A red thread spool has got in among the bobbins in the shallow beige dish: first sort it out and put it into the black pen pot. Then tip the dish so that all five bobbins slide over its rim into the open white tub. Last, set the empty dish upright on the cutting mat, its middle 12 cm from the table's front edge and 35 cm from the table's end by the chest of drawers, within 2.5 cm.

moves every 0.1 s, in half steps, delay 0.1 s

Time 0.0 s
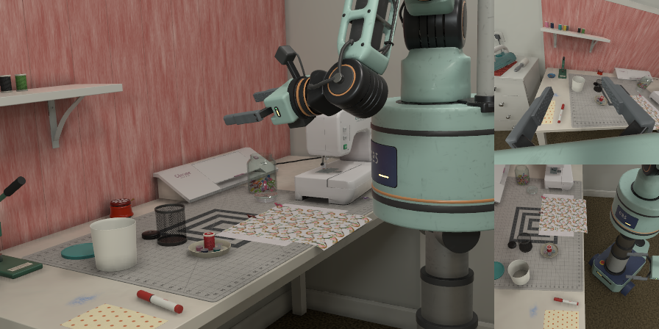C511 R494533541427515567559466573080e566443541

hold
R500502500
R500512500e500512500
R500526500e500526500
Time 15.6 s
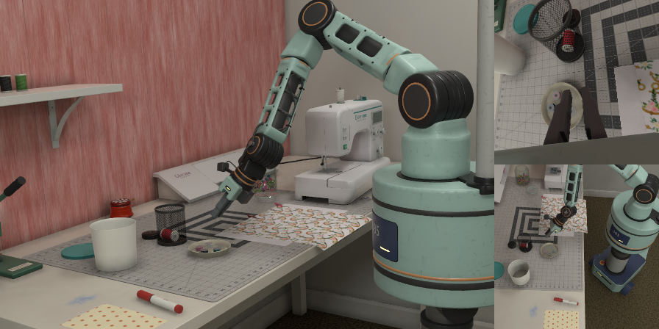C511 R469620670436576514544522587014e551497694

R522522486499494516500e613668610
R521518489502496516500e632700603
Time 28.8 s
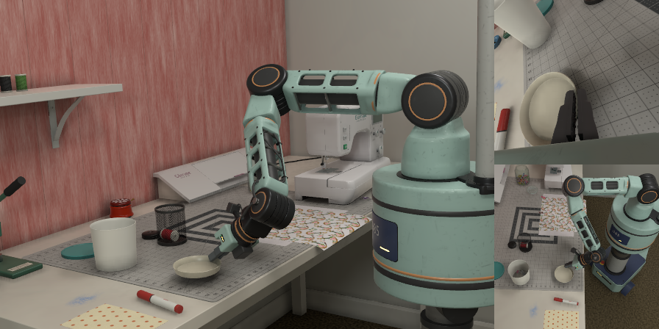C511 R468631617436563544570525567003e513535665

hold
R501510502
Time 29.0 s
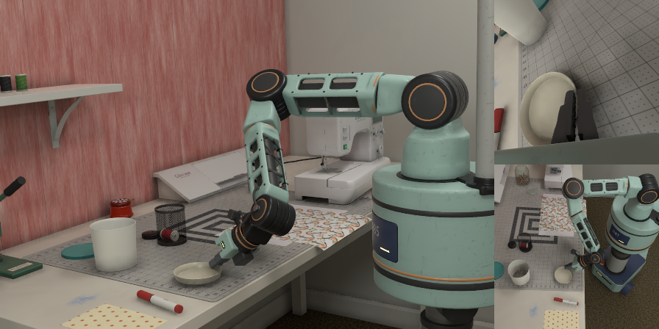C511 R468634617436563543570526566003e512538665

hold
hold
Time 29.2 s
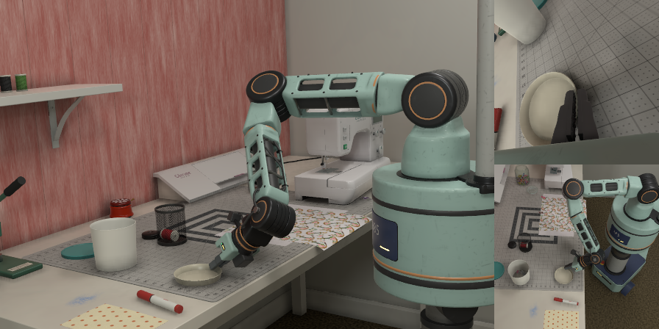C511 R469636617436563543570526566003e512539665

hold
R500498500501500502510
R500498500501500502508
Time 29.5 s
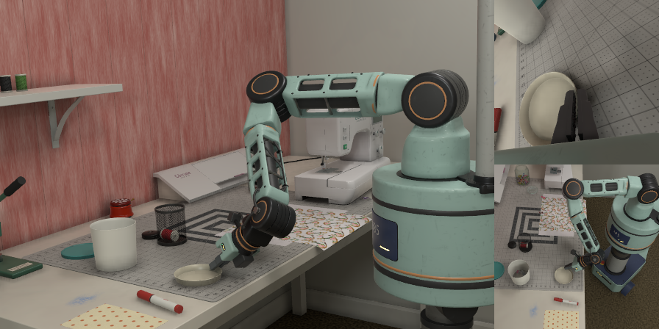C511 R469636617436563543570526566003e512539665

hold
hold
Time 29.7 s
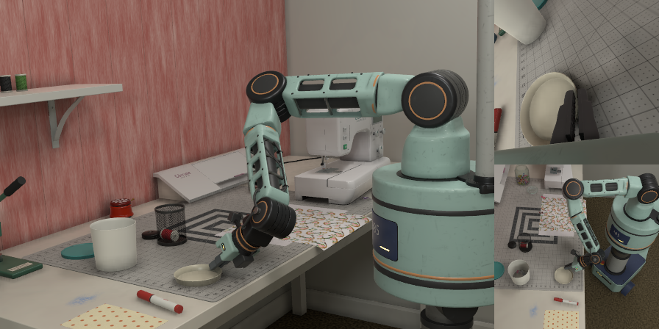C511 R468635617435563543570526566012e512539665

R502498499
R506492498
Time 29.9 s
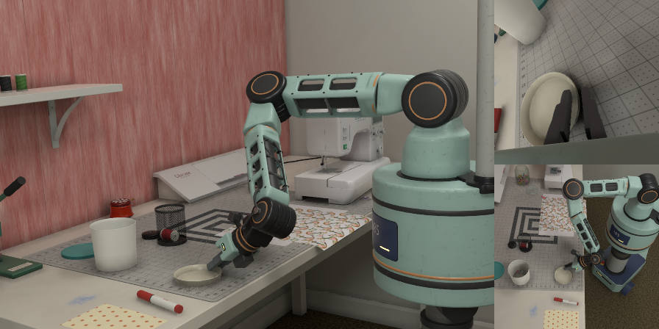C511 R468635617435563543570526566014e512539665

R511482494
R523466490
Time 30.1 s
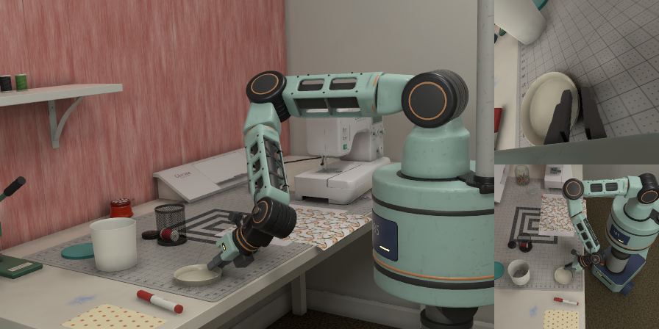C511 R469635617435563543570526566014e512539665

R532450486e503470508
R544430481e503456500
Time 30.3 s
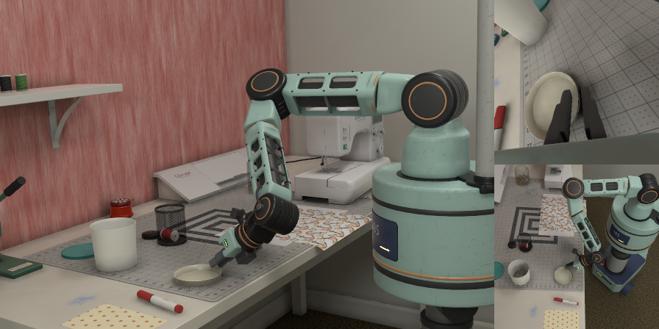C511 R471632616435563543570526566014e512537665

R551418478500500500540e498426481
R553416477500500500540e497416477
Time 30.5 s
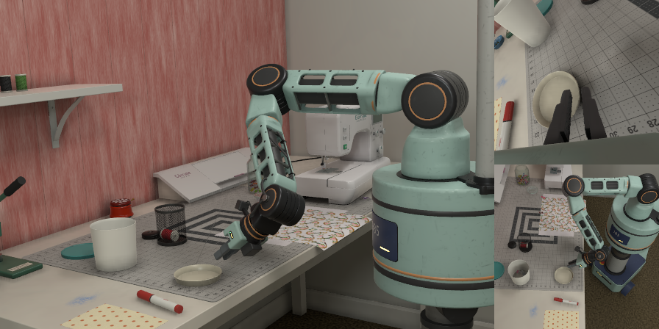C511 R474627615435563543570527566014e513535665

R548424478500500500540
R538444483502500499540
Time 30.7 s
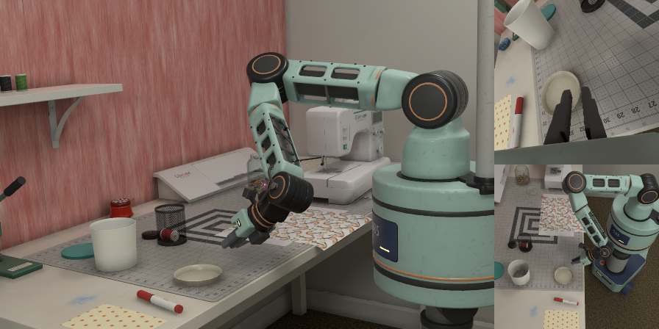C511 R479619613435563543570527567014e512527663

R525462490502500499540
R514480495500500500540
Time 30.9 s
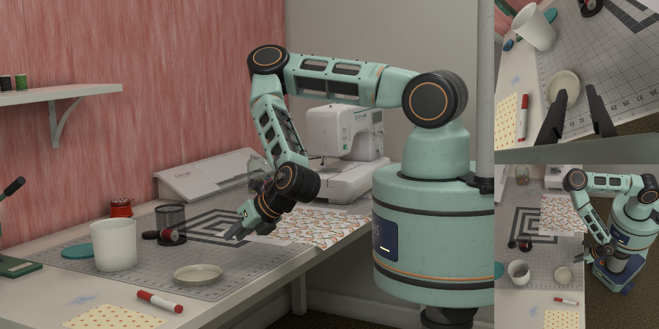C511 R482615611435563543570526567040e512523662

R506490498500500500527
hold
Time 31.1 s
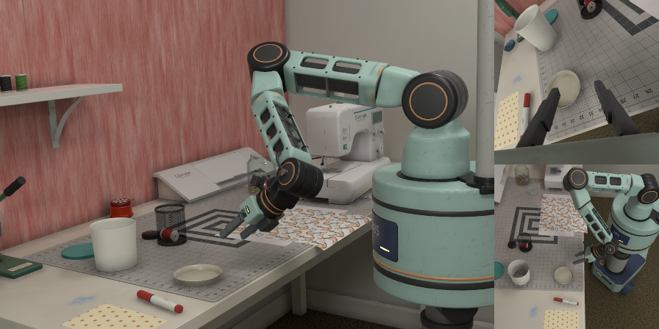C511 R483613611435563543570526567054e512521661

R500498500
hold
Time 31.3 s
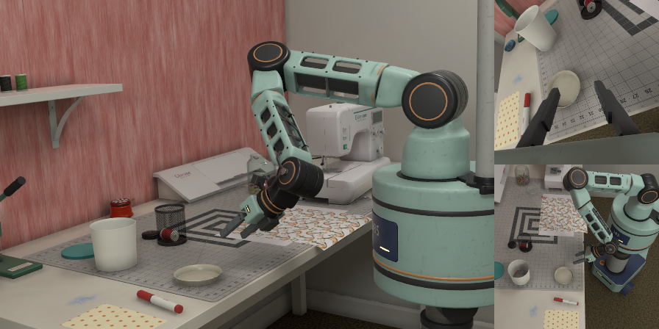C511 R483613611435563543570526567054e513521661

hold
hold
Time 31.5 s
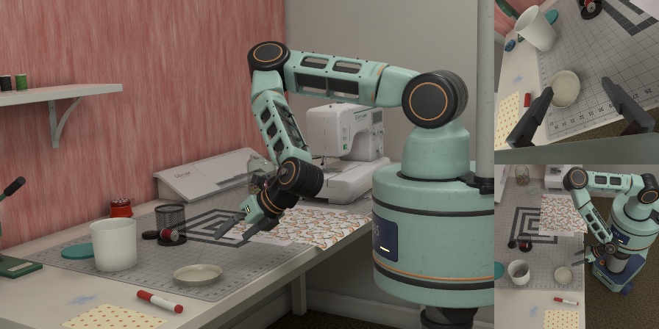C511 R483613611435563543570526567080e513521661

hold
hold
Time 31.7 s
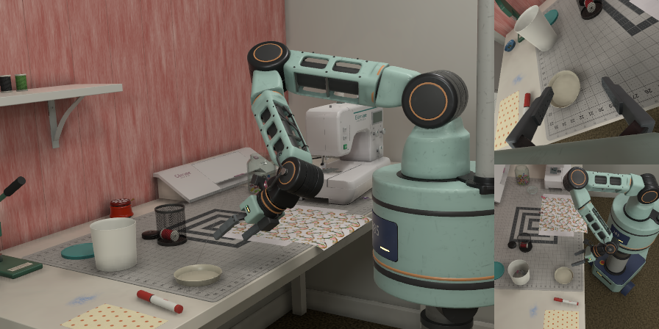C511 R483613611435563543570526567080e513520661

hold
hold
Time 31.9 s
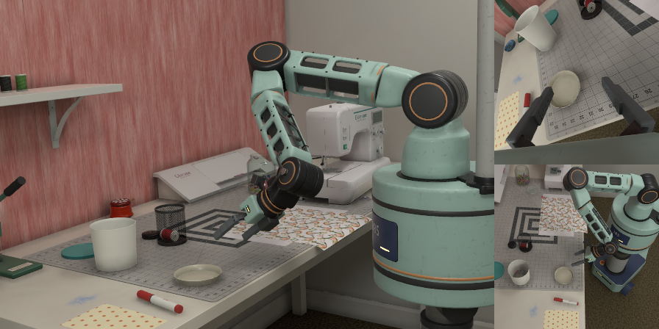C511 R483613611435563543570526567080e513520661

hold
hold
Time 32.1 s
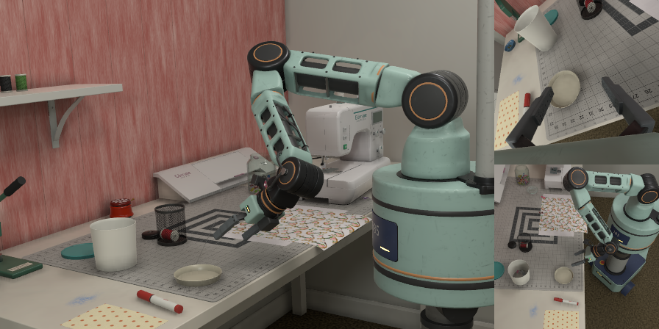C511 R483613611435563543570526567080e513520661

hold
